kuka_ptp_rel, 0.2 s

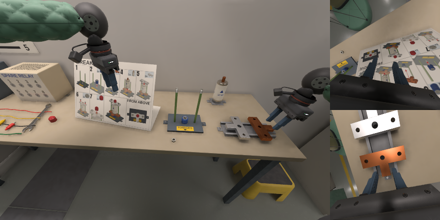R joints 125 101 -117 130 -81 92 -50, 475 -522 60, 3 21 -98, 99 -16 0, 39. L joints 122 49 -103 124 113 -88 22, 597 162 213, 0 0 -100, 76 65 0, 42. Torso joints 484. Camera 142 -11 453, 76 -7 -64, -9 -100 0

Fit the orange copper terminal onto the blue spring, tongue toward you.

R: PTP_REL {A1 0.01, A2 -0.01, A3 0.03, A4 0.06, A5 0.00, A6 0.02, A7 0.06}
L: PTP_REL {A1 0.01, A2 0.07, A3 0.00, A4 0.04, A5 -0.01, A6 0.00, A7 -0.02}
